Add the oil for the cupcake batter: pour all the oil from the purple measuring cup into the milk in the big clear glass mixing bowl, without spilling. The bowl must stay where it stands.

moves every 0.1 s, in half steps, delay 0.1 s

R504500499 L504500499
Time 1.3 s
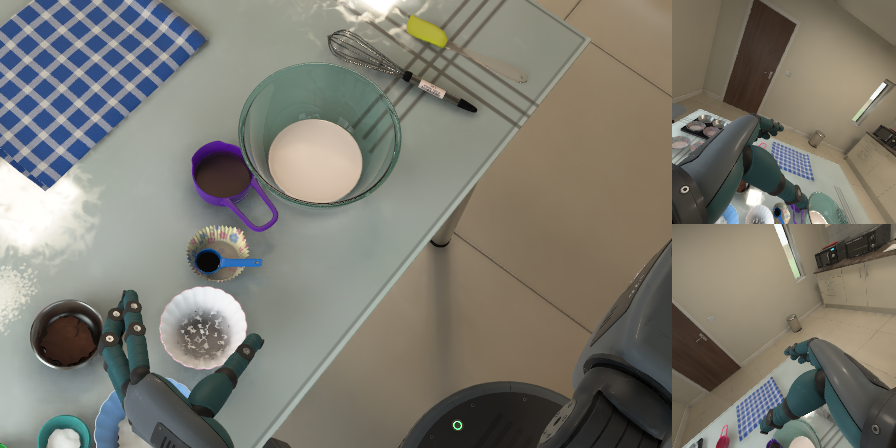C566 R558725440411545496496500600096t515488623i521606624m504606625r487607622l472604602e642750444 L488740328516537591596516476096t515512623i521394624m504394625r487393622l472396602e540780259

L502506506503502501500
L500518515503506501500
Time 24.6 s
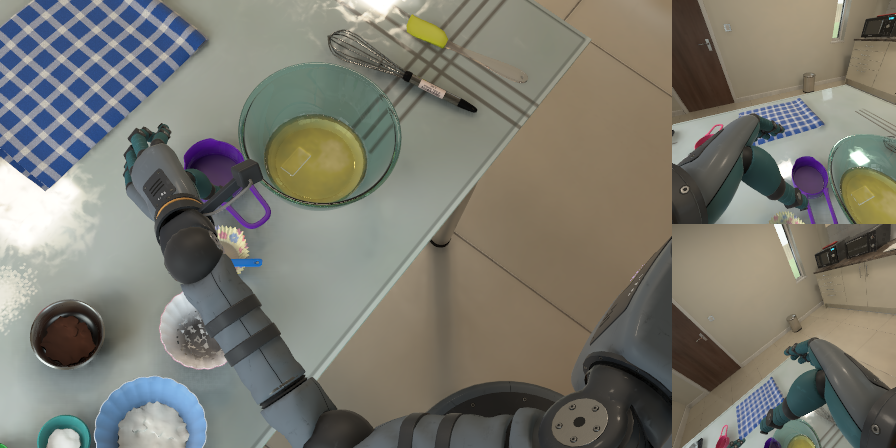C566 R559725440411545496496500600096t515488623i521606624m504606625r487607622l472604602e642750444 L482810404528581551575516435096t515512623i521398625m504394625r487393622l472396602e526788311

L501494497500500500500
hold
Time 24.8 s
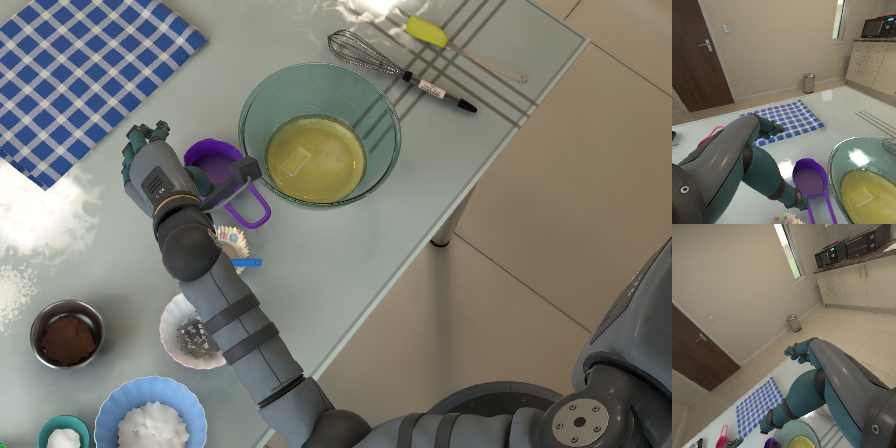C566 R559725440411545496496500600096t515488623i521606624m504606625r487607622l472604602e642750444 L482810404528581551575515435096t515512623i521398625m504394625r487393622l472396602e526787311

hold
hold
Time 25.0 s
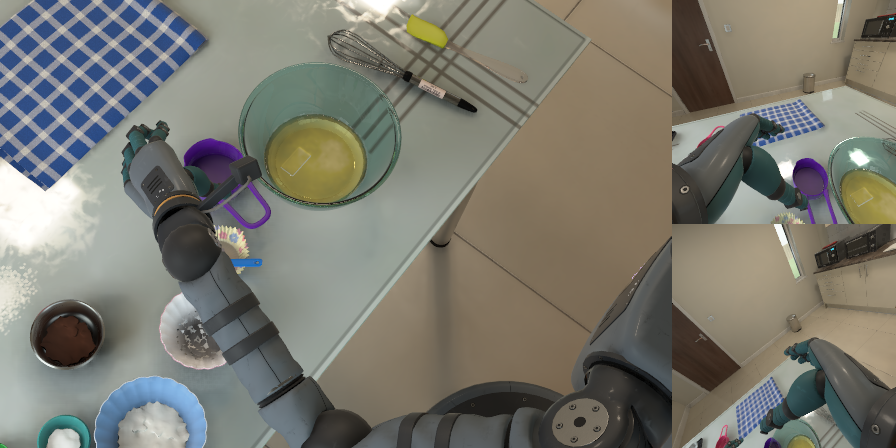C566 R559725440411545496496500600096t515488623i521606624m504606625r487607622l472604602e642750444 L482810404528581551575515435096t515512623i521398625m504394625r487393622l472396602e526787311

hold
L504500499
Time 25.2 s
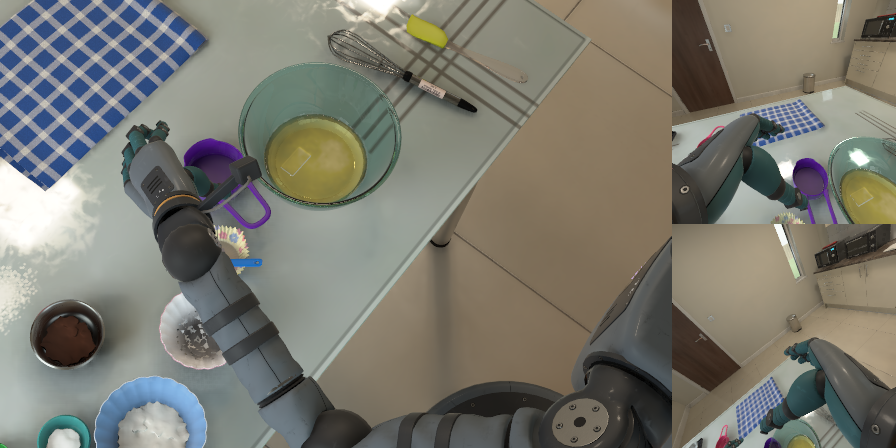C566 R559725440411545496496500600096t515488623i521606624m504606625r487607622l472604602e642750444 L482810404528581551575515435096t515512623i521398625m504394625r487393622l472396602e526787311

hold
hold
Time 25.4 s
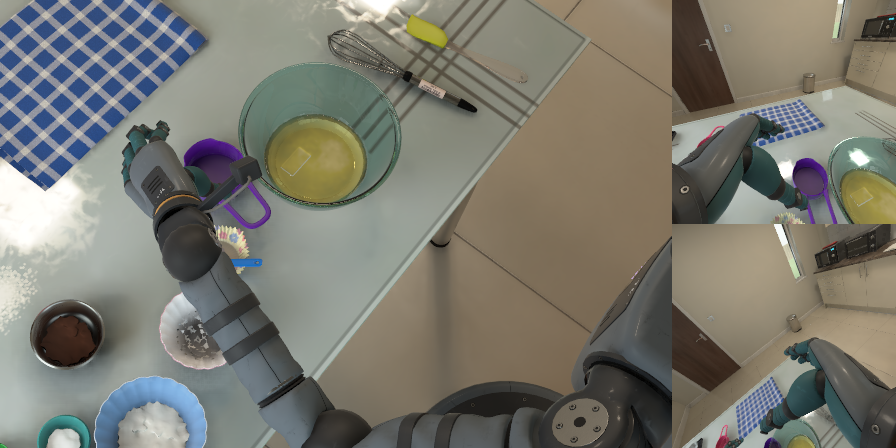C566 R559725440411545496496500600096t515488623i521606624m504606625r487607622l472604602e642750444 L482810404528581551575515435096t515512623i521398625m504394625r487393622l472396602e526787311

hold
hold
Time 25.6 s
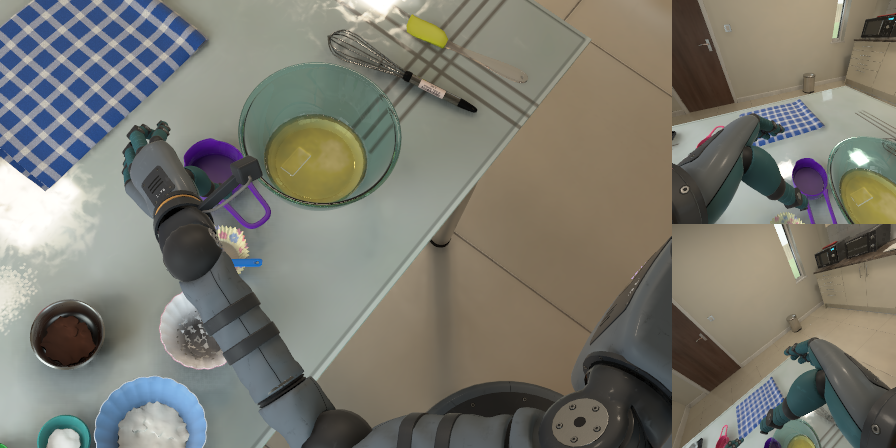C566 R559725440411545496496500600096t515488623i521606624m504606625r487607622l472604602e642750444 L482810404528581551575515435096t515512623i521398625m504394625r487393622l472396602e526788311

hold
hold
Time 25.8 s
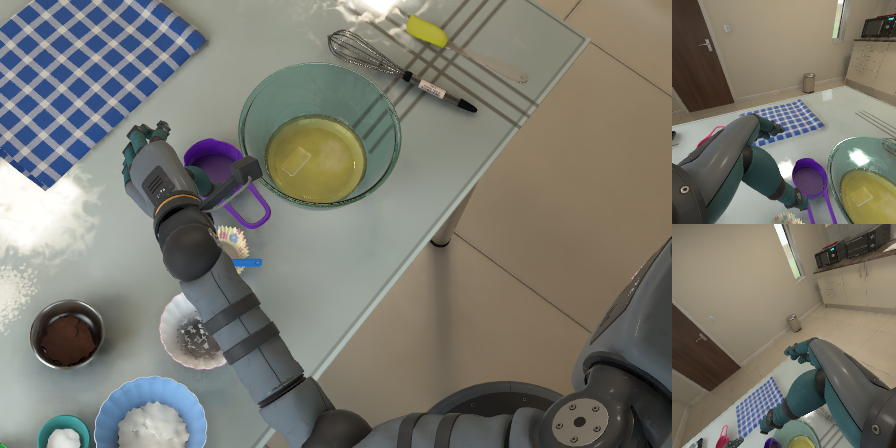C566 R559725440411545496496500600096t515488623i521606624m504606625r487607622l472604602e642750444 L482810404528581551575515435096t515512623i521398625m504394625r487393622l472396602e526788311

hold
hold
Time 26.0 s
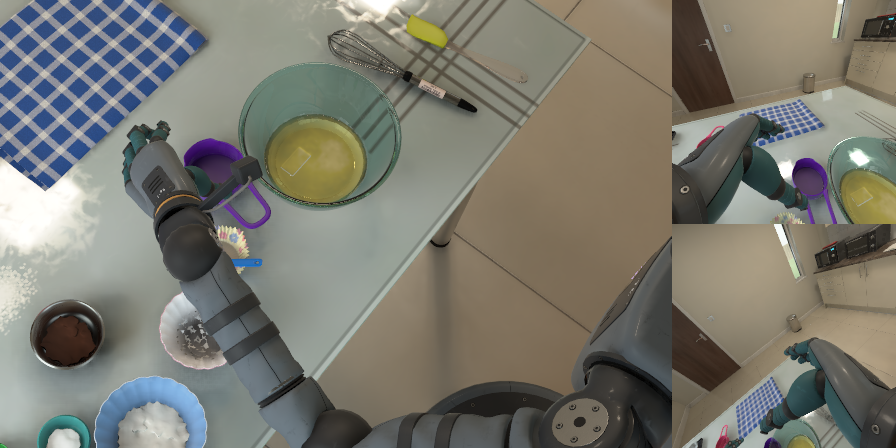C566 R559725440411545496496500600096t515488623i521606624m504606625r487607622l472604602e642750444 L482810404528581551575515435096t515512623i521398625m504394625r487393622l472396602e526788311

hold
hold
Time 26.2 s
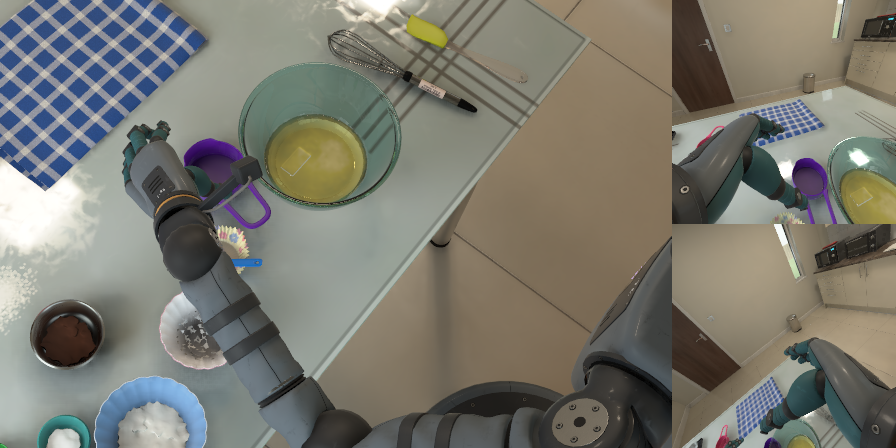C566 R559725440411545496496500600096t515488623i521606624m504606625r487607622l472604602e642750444 L482810404528581551575515435096t515512623i521398625m504394625r487393622l472396602e526788311

hold
hold
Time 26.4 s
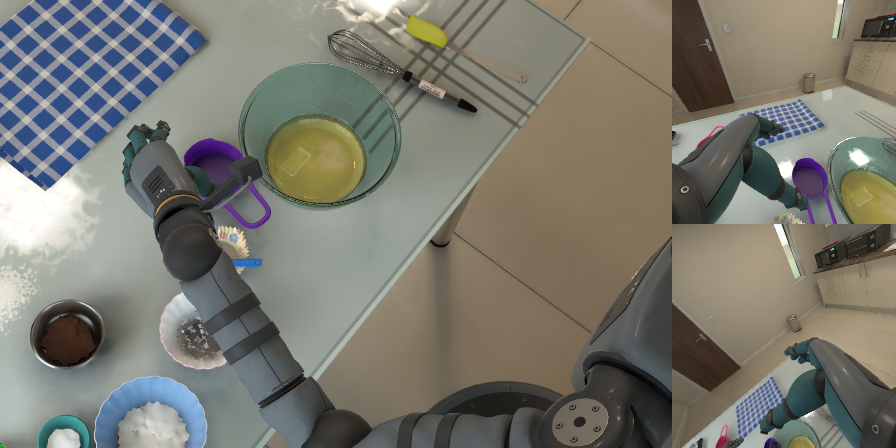C566 R559725440411545496496500600096t515488623i521606624m504606625r487607622l472604602e642750444 L482810404528581551575515435096t515512623i521398625m504394625r487393622l472396602e526788311

hold
hold
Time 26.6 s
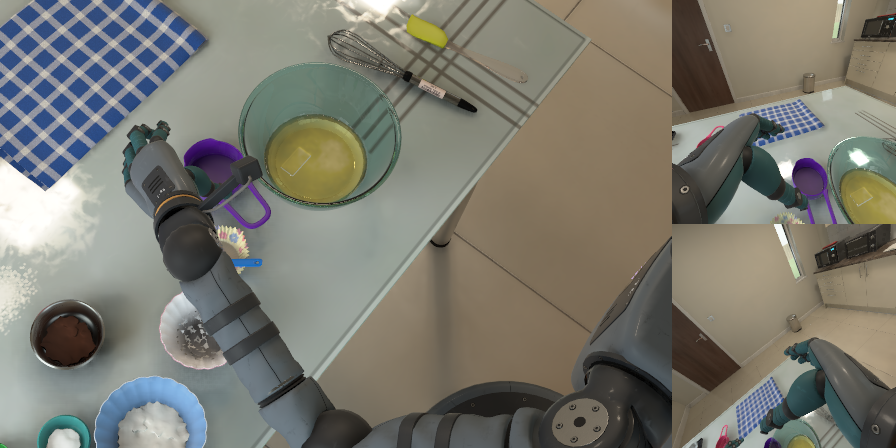C566 R559725440411545496496500600096t515488623i521606624m504606625r487607622l472604602e642750444 L482810404528581551575515435096t515512623i521398625m504394625r487393622l472396602e526788311

hold
hold
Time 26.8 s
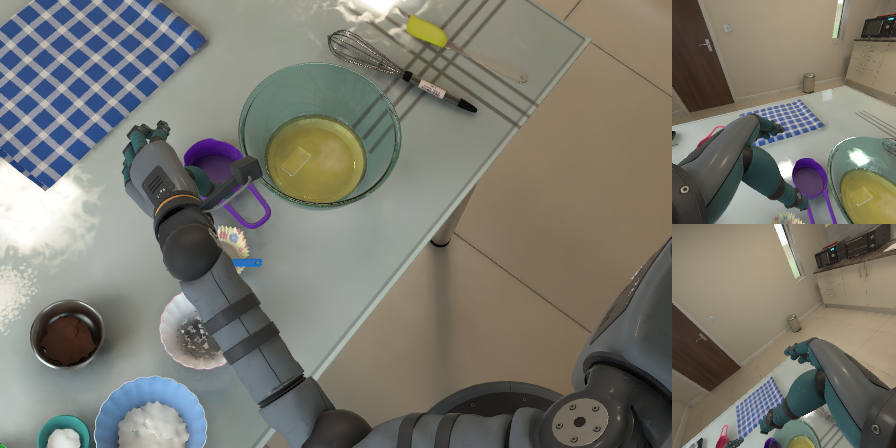C566 R559725440411545496496500600096t515488623i521606624m504606625r487607622l472604602e642750444 L482810404528581551575515435096t515512623i521398625m504394625r487393622l472396602e526788311

hold
hold
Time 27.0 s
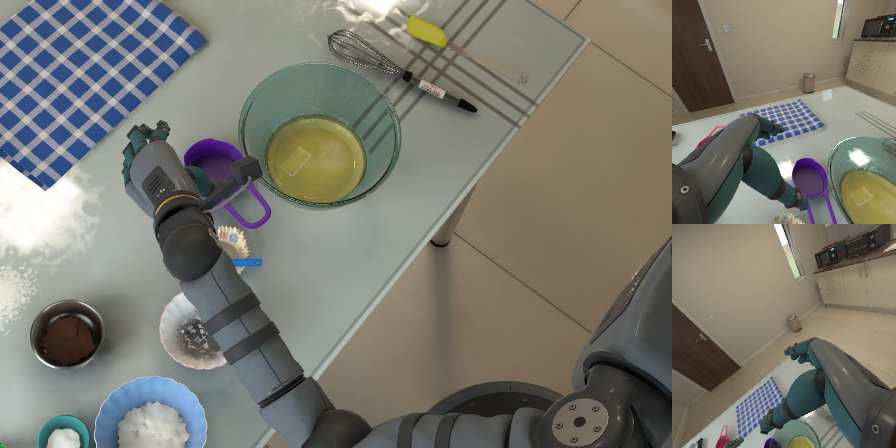C566 R559725440411545496496500600096t515488623i521606624m504606625r487607622l472604602e642750444 L482810404528581551575515435096t515512623i521398625m504394625r487393622l472396602e526788311

hold
hold
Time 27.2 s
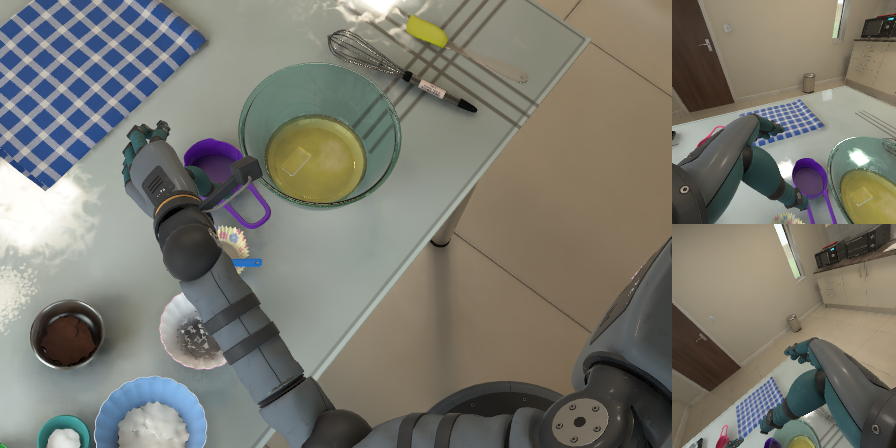C566 R559725440411545496496500600096t515488623i521606624m504606625r487607622l472604602e642750444 L482810404528581551575515435096t515512623i521398625m504394625r487393622l472396602e526788311

hold
hold
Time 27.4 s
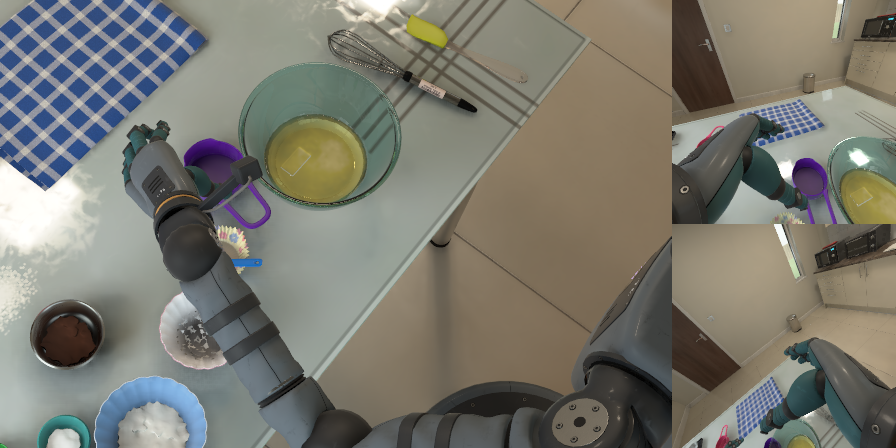C566 R559725440411545496496500600096t515488623i521606624m504606625r487607622l472604602e642750444 L482810404528581551575515435096t515512623i521398625m504394625r487393622l472396602e526788311

hold
hold
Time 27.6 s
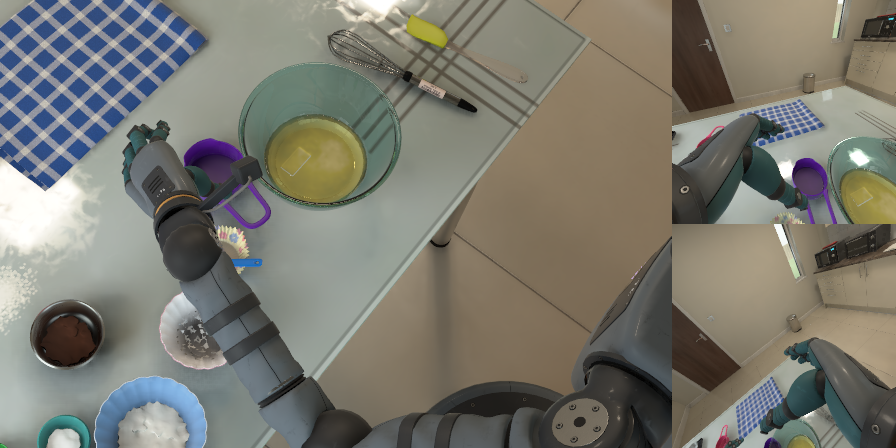C566 R559725440411545496496500600096t515488623i521606624m504606625r487607622l472604602e642750444 L482810404528581551575515435096t515512623i521398625m504394625r487393622l472396602e526788311

hold
hold
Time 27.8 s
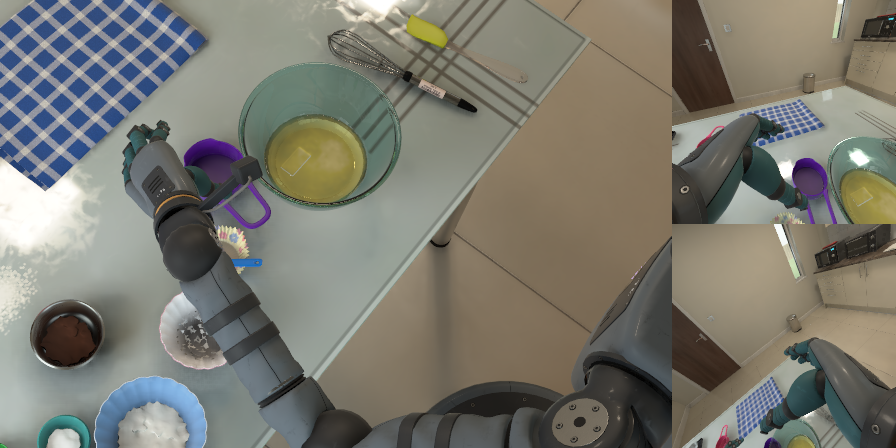C566 R559725440411545496496500600096t515488623i521606624m504606625r487607622l472604602e642750444 L482810404528581551575515435096t515512623i521397625m504394625r487393622l472396602e526788311

hold
hold
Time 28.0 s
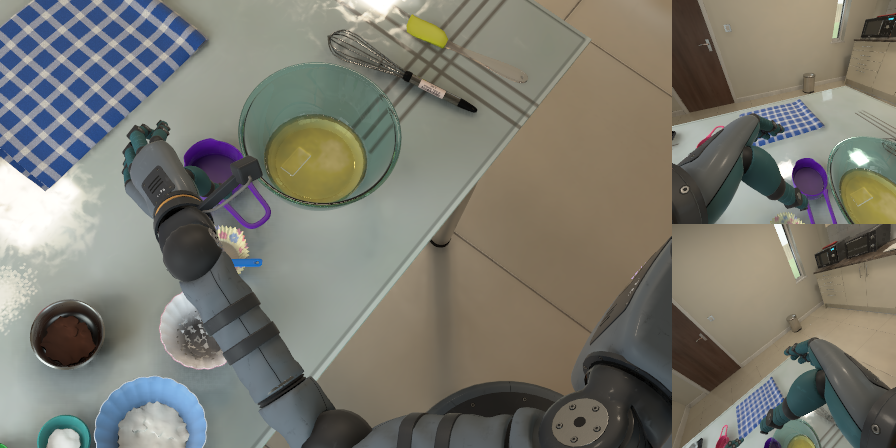C566 R559725440411545496496500600096t515488623i521606624m504606625r487607622l472604602e642750444 L482810404528581551575515435096t515512623i521397625m504394625r487393622l472396602e526788311

hold
hold
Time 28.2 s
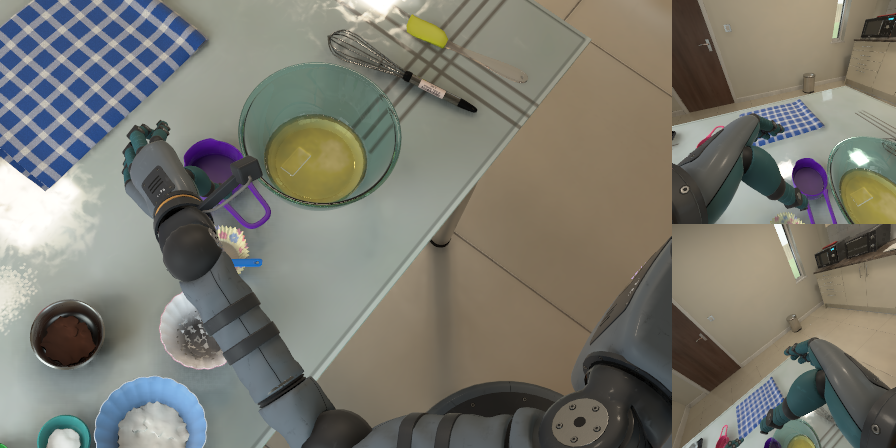C566 R559725440411545496496500600096t515488623i521606624m504606625r487607622l472604602e642750444 L482810404528581551575515435096t515512623i521397625m504394625r487393622l472396602e526788311

hold
hold
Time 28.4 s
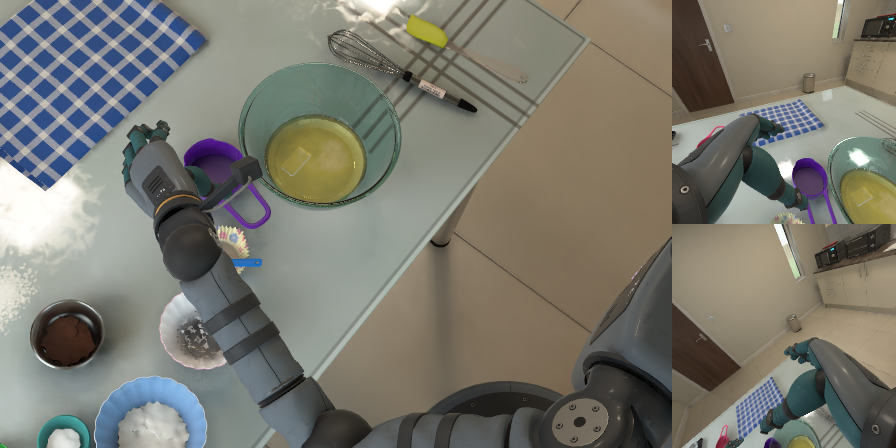C566 R559725440411545496496500600096t515488623i521606624m504606625r487607622l472604602e642750444 L482810404528581551575515435096t515512623i521397625m504394625r487393622l472396602e526788311

hold
hold
